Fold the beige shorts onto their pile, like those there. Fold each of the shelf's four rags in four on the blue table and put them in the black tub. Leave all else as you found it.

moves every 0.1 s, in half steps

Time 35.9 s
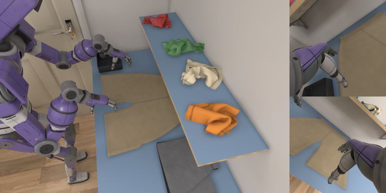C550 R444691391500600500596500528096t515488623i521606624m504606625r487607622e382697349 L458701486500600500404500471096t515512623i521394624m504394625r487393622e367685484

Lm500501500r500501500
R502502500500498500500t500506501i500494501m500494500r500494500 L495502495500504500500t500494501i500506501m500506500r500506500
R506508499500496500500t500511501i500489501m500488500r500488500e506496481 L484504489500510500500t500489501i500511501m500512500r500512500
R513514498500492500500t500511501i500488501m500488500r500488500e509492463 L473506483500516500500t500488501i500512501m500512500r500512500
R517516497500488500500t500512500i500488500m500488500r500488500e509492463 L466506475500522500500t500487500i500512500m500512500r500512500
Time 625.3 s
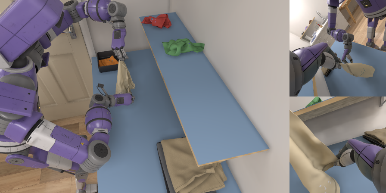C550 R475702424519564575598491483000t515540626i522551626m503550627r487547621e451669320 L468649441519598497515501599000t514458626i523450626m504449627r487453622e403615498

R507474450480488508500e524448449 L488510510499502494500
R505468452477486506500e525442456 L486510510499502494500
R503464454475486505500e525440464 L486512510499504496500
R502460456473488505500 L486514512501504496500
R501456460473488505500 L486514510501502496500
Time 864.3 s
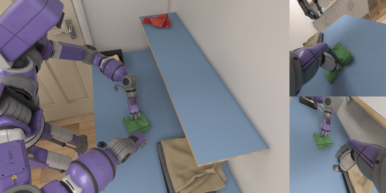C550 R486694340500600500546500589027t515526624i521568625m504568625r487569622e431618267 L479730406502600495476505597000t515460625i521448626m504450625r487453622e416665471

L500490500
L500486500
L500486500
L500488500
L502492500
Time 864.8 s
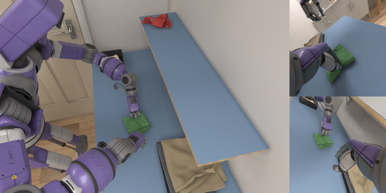C550 R486694340500600500546500589027t515526624i521568625m504568625r487569622e431618267 L479727406502600495476505597000t515460625i521448626m504450625r487453622e416664473

L502496500
L500498500
hold
hold
L500494498
L501488496
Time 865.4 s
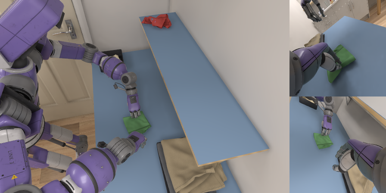C550 R486694340500600500546500589027t515526624i521568625m504568625r487569622e431618267 L479726406502600495476505597000t515460625i521448626m504450625r487453622e416663473

L503482494
L503478494
L503472494
L501470494
L501470496
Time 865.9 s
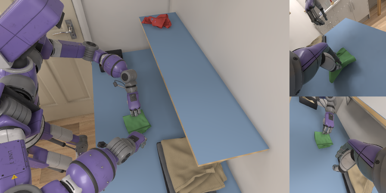C550 R486694340500600500546500589027t515526624i521568625m504568625r487569622e431618267 L480719404502600495476505597000t515460625i521448626m504450625r487453622e417661474

L501470496
L500472498500500502500
L502470500
L502468500
L500470500
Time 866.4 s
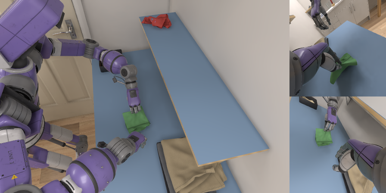C550 R486694340500600500546500589027t515526624i521568625m504568625r487569622e431618267 L480711404501600495476505597000t515460625i521448626m504450625r487453622e419658475

L500470500
L502470502e504480509
L502470502
L500470502
L499472504
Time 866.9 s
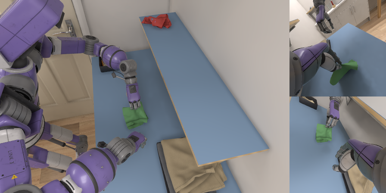C550 R486694340500600500546500589027t515526624i521568625m504568625r487569622e431618267 L480703404501600495476505597000t515460625i521448626m504450625r487453622e420653477

L499474504
L499478504
L500484502
hold
L500498500
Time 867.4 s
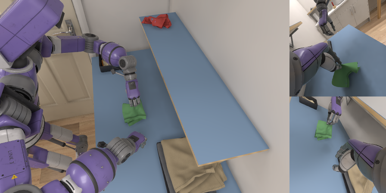C550 R486694340500600500546500589027t515526624i521568625m504568625r487569622e431618267 L480698405501600495476505597000t515460625i521448626m504450625r487453622e420651478

hold
hold
hold
hold
hold
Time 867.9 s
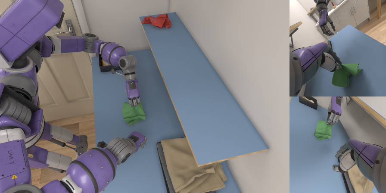C550 R486694340500600500546500589027t515526624i521568625m504568625r487569622e431618267 L480697405501600495476505597000t515460625i521448626m504450625r487453622e420651478

hold
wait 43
L500496500
L500490500
L500484500
L500480500
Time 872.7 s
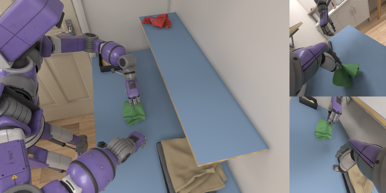C550 R486694340500600500546500589027t515526624i521568625m504568625r487569622e431618267 L480696405501600495476505597000t515460625i521448626m504450625r487453622e420650479

L502476500
L502474500
L500476500
L500478500
L502484500
